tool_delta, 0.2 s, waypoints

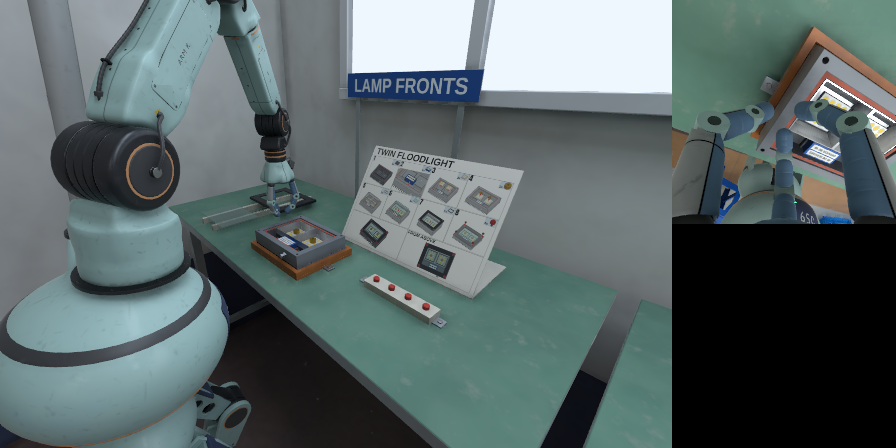R -170 352 886, 0 100 0, 67 0 -75, 24, tips 0 -20 147, 18 10 147, -17 10 147. Base. Camera 450, 0 41 91, 100 1 0

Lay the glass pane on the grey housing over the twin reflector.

R500500500500500500501t500500500i501501500m499501500 B489565501
